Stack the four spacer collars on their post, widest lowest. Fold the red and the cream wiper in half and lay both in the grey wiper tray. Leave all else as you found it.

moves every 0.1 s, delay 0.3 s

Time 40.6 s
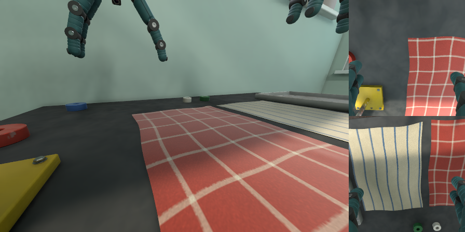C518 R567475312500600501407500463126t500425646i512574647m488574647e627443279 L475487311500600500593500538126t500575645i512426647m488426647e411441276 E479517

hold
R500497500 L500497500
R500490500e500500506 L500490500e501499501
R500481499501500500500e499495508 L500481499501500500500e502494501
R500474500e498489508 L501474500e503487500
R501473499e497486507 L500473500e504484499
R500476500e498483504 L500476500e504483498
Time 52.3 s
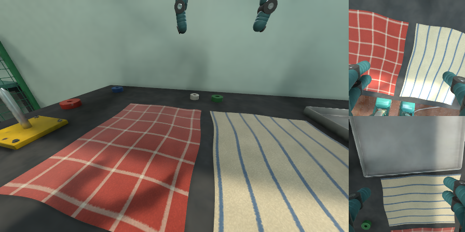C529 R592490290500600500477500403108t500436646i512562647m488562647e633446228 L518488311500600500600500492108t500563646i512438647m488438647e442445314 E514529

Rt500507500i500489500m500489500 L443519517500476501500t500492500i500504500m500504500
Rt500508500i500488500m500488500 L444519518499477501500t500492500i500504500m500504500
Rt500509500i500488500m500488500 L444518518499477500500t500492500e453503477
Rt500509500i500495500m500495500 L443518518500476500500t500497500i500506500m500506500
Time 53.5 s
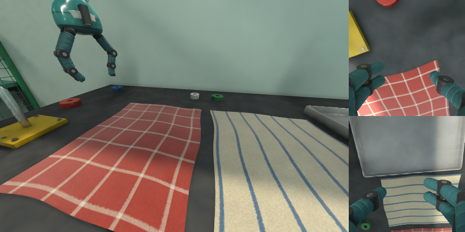C529 R592489290500600500477500403055t500460645i512533647m488533647e633446228 L445512332501600500557500582067t500543645i512459647m488459647e382451289 E514529

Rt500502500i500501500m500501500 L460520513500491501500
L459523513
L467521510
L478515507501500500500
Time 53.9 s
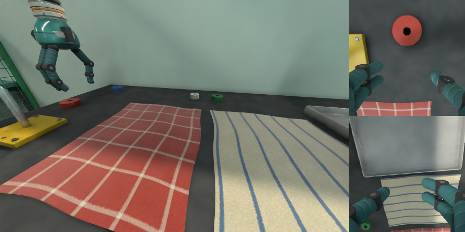C529 R592489290500600500477500403047t500466645i512530647m488530647e633446228 L424519339501600500528500596070t500544645i512457647m488457647e377451282 E514529

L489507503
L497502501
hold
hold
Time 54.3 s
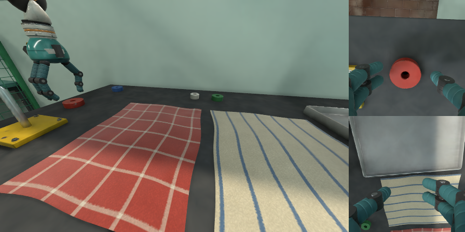C529 R592489290500600500477500403046t500467645i512531647m488531647e633446228 L408529344500600500523500597071t500544645i512457647m488457647e375452279 E514529

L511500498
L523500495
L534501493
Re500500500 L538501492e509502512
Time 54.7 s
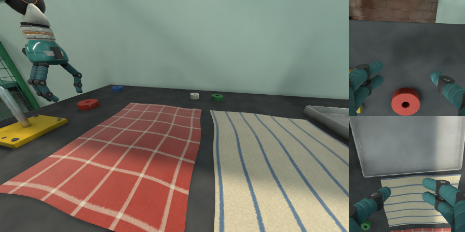C529 R592489290500600500477500403046t500467645i512531647m488531647e633446228 L407529344500600500523500597071t500544645i512457647m488457647e375453279 E514529

L533500492
L524500495
L513501497
hold
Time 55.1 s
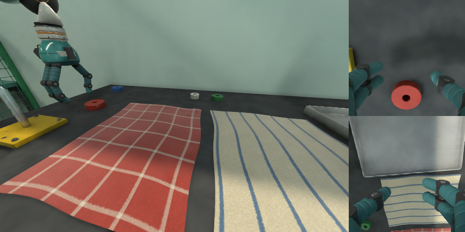C529 R592489290500600500477500403046t500467645i512531647m488531647e633446229 L418530342500600500523500597071t500544645i512457647m488457647e377454283 E514529

hold
hold
L510503498t500499500i500501500m500501500
L519507497t500491500i500506500m500506500
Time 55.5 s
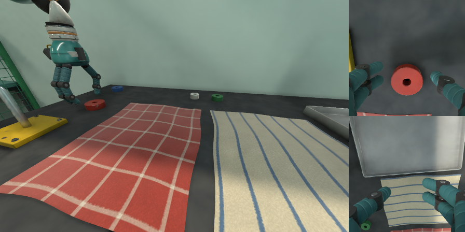C529 R592490290500600500477500403046t500467645i512531647m488531647e633447229 L427530340500600500523500597071t500544645i512457647m488457647e379455285 E514529

L517513498t500497500i500503500m500503500
L508516499t500492499i500506499m500506499
L503512499t500501500i500501500m500501500
Lt500501500
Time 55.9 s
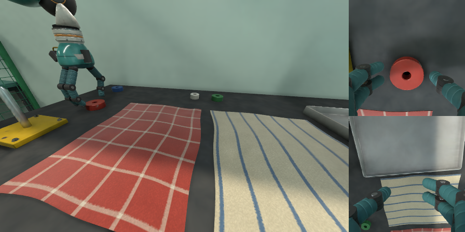C529 R592490290500600500477500403046t500467645i512531647m488531647e633447229 L432532339500600500523500597064t500540645i512460647m488460647e380456287 E514529

L500501500
Lt500501500
Lt500496500i500504500m500504500
Lt500495500i500505500m500505500
Lt500495500i500505500m500505500
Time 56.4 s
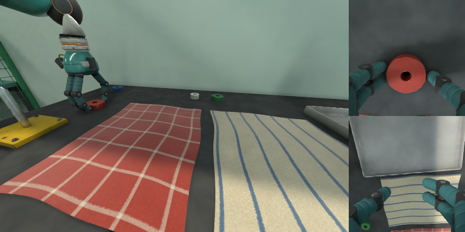C529 R592489290500600500477500403046t500467645i512531647m488531647e633447229 L433536339500600500523500597061t500540645i512461647m488461647e381458289 E514529

Lt500495500i500505500m500505500
Lt500500501i500505500m500505500
Lt500499500i500501500m500501500
Lt500493499i500505499m500505499
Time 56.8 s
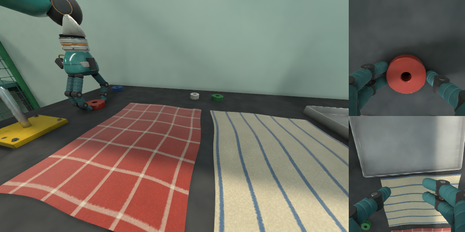C529 R592489290500600500477500403046t500467645i512531647m488531647e633447228 L433536339500600500523500597054t500536645i512465647m488465647e381458289 E514529

Lt500486497i500509498m500509498
Lt500482495i500513497m500513497
hold
L500500500t500482495i500514497m500514497
L500499500t500483496
L500495500
L500487500
L500476500
L499463498
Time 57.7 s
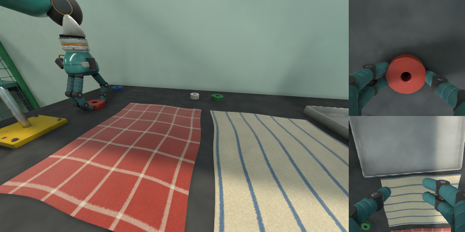C529 R592489290500600500477500403046t500467645i512531647m488531647e633447228 L433536339500600500523500597049t500533645i512467647m488468646e381458289 E514529

L497452494
L490449481
L482454467
L475467455
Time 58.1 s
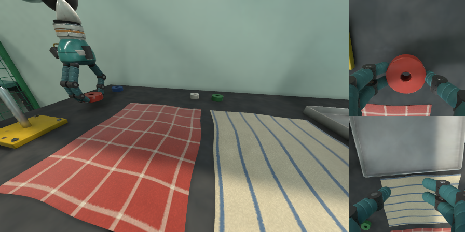C529 R592489290500600500477500403046t500467645i512531647m488531647e633447228 L433529339500600500523500597049t500533645i512467647m488468646e381455287 E514529

L472480448
L473492450
L477498457
L482501467e493488461
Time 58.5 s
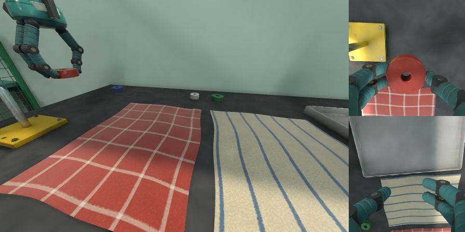C529 R592490290500600500477500403046t500467645i512531647m488531647e633447228 L426508326500600501523499597049t500533645i512467647m488468646e373445273 E514529

L489501478e496495475
L495500489
hold
hold
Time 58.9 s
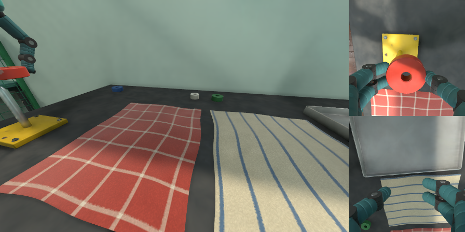C529 R592489290500600500477500403046t500467645i512531647m488531647e633447229 L416507307500600501523499597049t500533645i512467647m488468646e368436252 E514529

hold
L499506500
L499512500
L500514500
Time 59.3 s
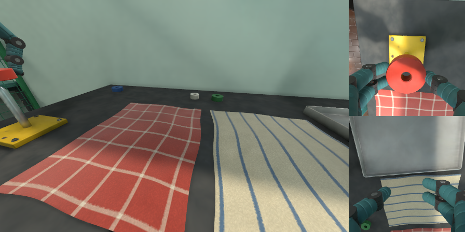C529 R592490290500600500477500403046t500467645i512531647m488531647e633447228 L415507304500600500523500597049t500533645i512467647m488468646e367436249 E514529

L500514500
L500518500
L500523499
L500528499
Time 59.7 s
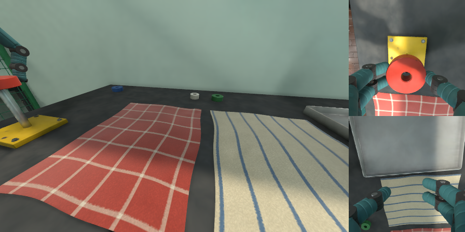C529 R592490290500600500477500403046t500467645i512531647m488531647e633447228 L415510305500600500523500597049t500533645i512467647m488468646e368436250 E514529

L500531500
L501528500
L501521499
L500514499
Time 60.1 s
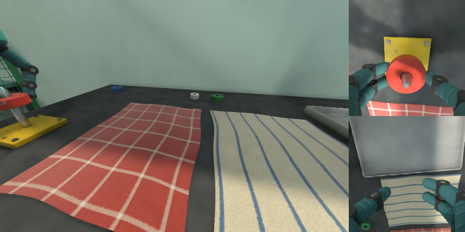C529 R592490290500600500477500403046t500467645i512531647m488531647e633447228 L415520305500600500523500597049t500533645i512467647m488468646e368437253 E514529

L500511499
hold
hold
hold
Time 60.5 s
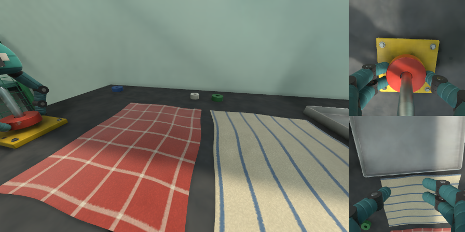C529 R592489290500600500477500403046t500467645i512531647m488531647e633447228 L415531305500600500523500597049t500534645i512467647m488468646e368439257 E514529

L501501500t500491498i500507499m500507499
Lt500499500i500500501m500500501
L500500500t500502500i500499500m500498500
L500497500t500503500i500497500m500497500
L500488500t500503500i500496500m500496500
L500476500t500505500i500495500m500495500
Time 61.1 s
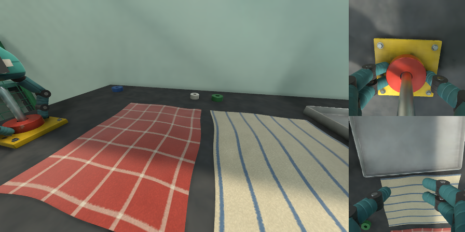C529 R592489290500600500477500403046t500467645i512531647m488531647e633447229 L415533305500600500523500597051t500534645i512466647m488467647e368440258 E514529

L500461500t500504500i500497500
L500449501e498493481
L501442506
L502444515
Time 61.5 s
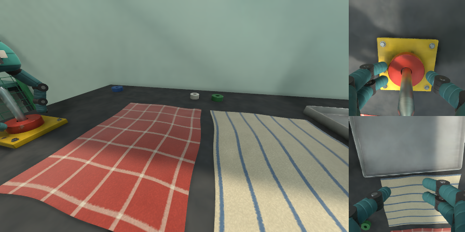C529 R592490290500600500477500403046t500467645i512531647m488531647e633447228 L415528305500600500523500597058t500538645i512462647m488463647e368438256 E514529

L506469535
L510498555
L511516565
L511520566
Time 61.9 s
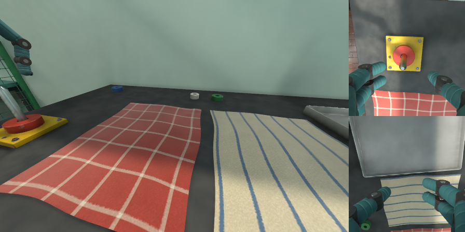C529 R592489290500600500477500403046t500467645i512531647m488531647e633447229 L415508306500600501523499597063t500540645i512461647m488461647e368436251 E514529

L511520565e524524552
L512520565e530521550
L512519565
L511521565
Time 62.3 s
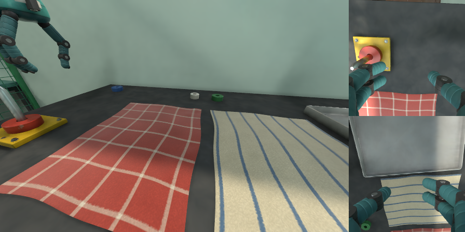C529 R592489290500600500477500403046t500467645i512531647m488531647e633446228 L419506329500600499523501597063t500541645i512461647m488461647e373445274 E514529

L510521560
L509520555
L508520548
L507519540
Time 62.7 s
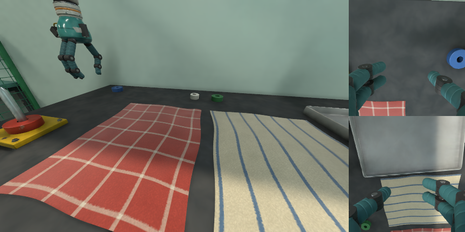C529 R592490290500600500477500403046t500467645i512531647m488531647e633447228 L424516360501600499523501597063t500541645i512461647m488461647e388455295 E514529

L505518535
L504516528
L503513521
L502510514
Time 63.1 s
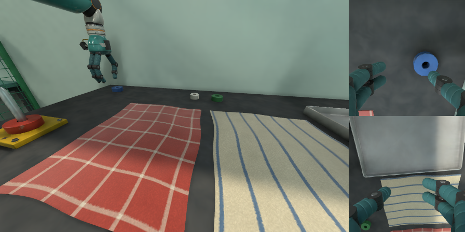C529 R592490290500600500477500403046t500467645i512531647m488531647e633447228 L427524380501600499523501597063t500541645i512461647m488461647e408463309 E514529

hold
hold
L498500501
hold
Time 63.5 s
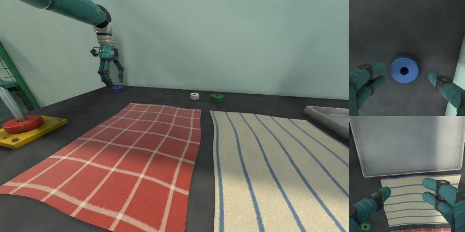C529 R592490290500600500477500403046t500467645i512531647m488531647e633447228 L428529389501600499523500597063t500541645i512461647m488461647e428468315 E514529

hold
L502506497t500499500
L503511493t500492499i500506499m500506499
L502514493t500497500i500503500m500503500
